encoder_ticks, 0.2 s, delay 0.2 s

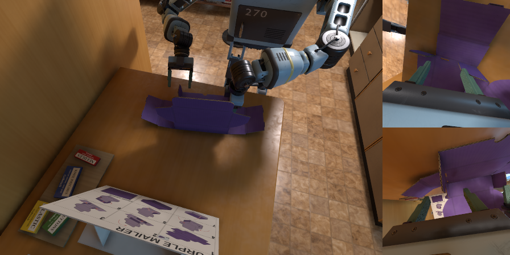R joints 0 49 -1 136 15 -48 34, 428 -319 847, 82 14 -56, -16 99 0, 81. L joints 103 -4 -91 61 93 -88 -18, 490 -71 854, -22 -3 -98, 97 13 -22, 73. Torso joints 424. Base. Camera 1112 -96 1544, -55 -13 -82, -25 97 1
2043,2603,2036,3600,2220,1507,2431,81,3225,2007,1013,2745,3101,1047,1844,73,424,0,0,2048

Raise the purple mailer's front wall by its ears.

2048,2592,2022,3580,2209,1522,2425,81,3220,2002,1016,2726,3109,1040,1829,74,424,0,0,2048
